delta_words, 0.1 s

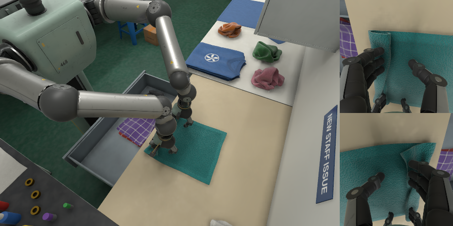R -61 778 363, -10 99 9, -86 -13 49, 49, tips 0 -34 145, 23 33 147, 0 32 147, -23 33 147. L 15 776 504, -13 99 5, 87 13 -48, 49, tips 0 34 145, 23 -33 147, 0 -33 147, -23 -33 147. Base. Camera 1592, -4 81 59, 100 4 0

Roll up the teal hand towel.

R left 1 up 12 open 11t500493500i500506500m500507500r500506500 L right 0 close 1t500500500i500500500m500500500r500500500 B500500500
